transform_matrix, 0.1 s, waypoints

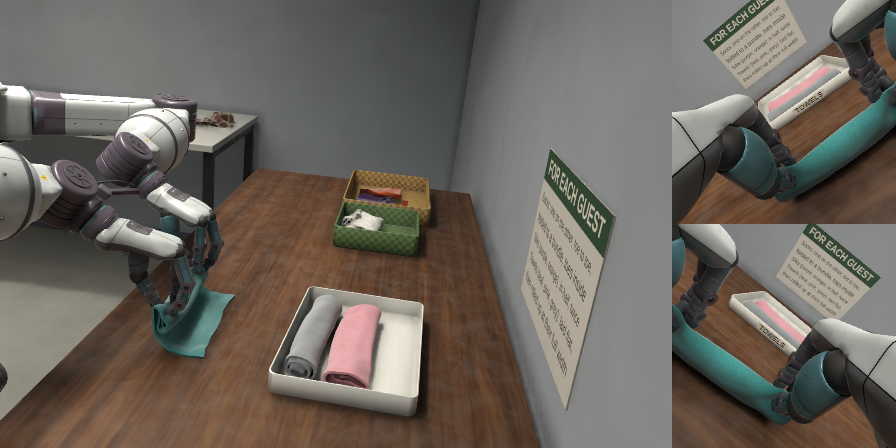R 716 -128 886, 23 1 -97, 96 18 23, 5, tips 22 40 154, 30 66 156, 6 66 155. L 707 46 885, 23 1 -97, -97 6 -23, 3, tips 21 -40 154, 31 -62 155, 6 -64 155. Base. Camera 1093 -1069 1402, -10 94 -33, 99 14 9
right matrix: -0.173 0.957 0.233 0.716 0.984 0.175 0.012 -0.128 -0.029 0.232 -0.972 0.886; gripper: 0.005; thumb: 0.022 0.040 0.154; index: 0.030 0.066 0.156; middle: 0.006 0.066 0.155
left matrix: -0.059 -0.971 0.233 0.707 -0.998 0.063 0.010 0.046 -0.025 -0.232 -0.972 0.885; gripper: 0.003; thumb: 0.021 -0.040 0.154; index: 0.031 -0.062 0.155; middle: 0.006 -0.064 0.155
base: 0.000 0.000 0.000

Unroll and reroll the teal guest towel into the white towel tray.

right matrix: -0.172 0.950 0.260 0.701 0.984 0.177 0.007 -0.127 -0.039 0.257 -0.966 0.880; gripper: 0.000; thumb: 0.023 0.059 0.149; index: 0.029 0.053 0.151; middle: 0.006 0.060 0.152
left matrix: -0.067 -0.964 0.256 0.697 -0.997 0.074 0.015 0.049 -0.033 -0.254 -0.967 0.878; gripper: 0.000; thumb: 0.022 -0.060 0.149; index: 0.030 -0.053 0.151; middle: 0.006 -0.059 0.153
base: 0.000 0.000 0.001
